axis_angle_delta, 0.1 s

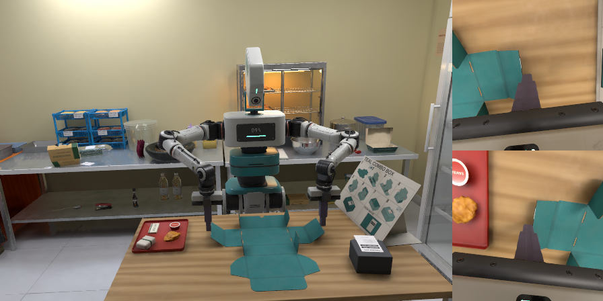R 507 -257 57, 0 -1 -100, 2 100 -1, 0. L 513 249 57, 0 1 -100, 0 100 1, 0. Base. Camera 1769 -197 768, -96 2 -27, 3 100 -3

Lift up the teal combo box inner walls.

right position: 0.0 -0.8 -0.2; rotation: 0.98 -0.01 0.21 0.6
left position: 0.0 0.9 -0.2; rotation: -0.98 -0.04 -0.22 0.6
base: 0.0 0.0 0.0
